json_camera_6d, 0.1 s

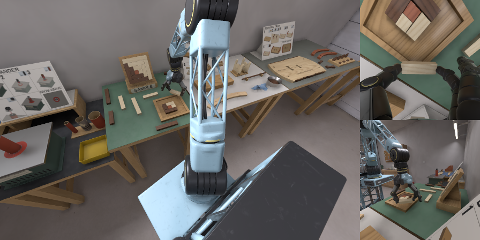R -35 -220 1027, -2 59 80, -88 -39 27, 84, tips 0 -57 176, 30 98 175, 0 50 178, -30 95 176. Base. Camera 749, 0 -61 -79
{"arm": {"position": [-0.035, -0.220, 1.027], "rotation": [-0.470, 0.706, -0.531, -0.883, -0.386, 0.268], "gripper": 0.084, "thumb": [0.000, -0.057, 0.176], "index": [0.030, 0.098, 0.175], "middle": [0.000, 0.050, 0.178], "ring": [-0.030, 0.095, 0.176]}, "base": [0.000, 0.000, 0.000]}

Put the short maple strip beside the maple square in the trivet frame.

{"arm": {"position": [-0.024, -0.175, 0.995], "rotation": [-0.758, 0.521, -0.392, -0.652, -0.613, 0.447], "gripper": 0.069, "thumb": [0.000, -0.044, 0.175], "index": [0.030, 0.098, 0.175], "middle": [0.000, 0.030, 0.176], "ring": [-0.030, 0.094, 0.176]}, "base": [0.000, 0.000, 0.000]}
